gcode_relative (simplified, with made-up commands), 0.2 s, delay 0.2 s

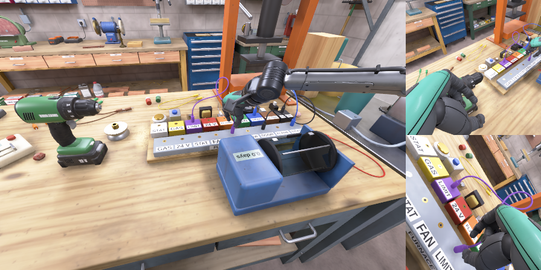R 587 -138 100, 17 -13 -98, 86 49 9, 12, tips 15 28 124, 15 66 125, 6 44 75, -10 41 65, -21 39 59. L 382 370 331, -11 -51 -86, -98 21 0, 10, tips 15 -29 125, 16 -65 125, 6 -43 74, -10 -40 66, -22 -39 60. Base. Head -4 33. Camera 142 -6 411, 77 -5 -64, -6 -100 1

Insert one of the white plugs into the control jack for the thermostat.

T1 G91 G1 X-19.5 Y-19.0 Z24.7 A3.6 B2.8 C-1.1 S11.4
T2 G91 G1 X-22.9 Y37.7 Z-6.2 A-1.5 B0.3 C2.8 S10.3
